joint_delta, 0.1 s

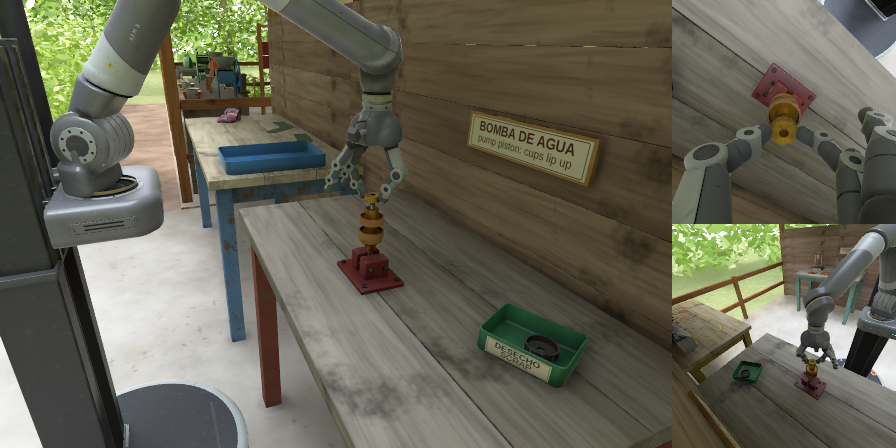R joints 22 27 2 93 -20 70 -160, 597 -192 1035, 0 0 -100, -53 85 0, 29, tips 0 -27 175, 30 98 175, 0 25 178, -30 95 176. Torso joints 762. Camera 184 -966 1334, 36 85 -40, 92 -38 1

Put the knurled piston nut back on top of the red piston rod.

R500503500502501494503485t500507498i500500500m500489497r500500500
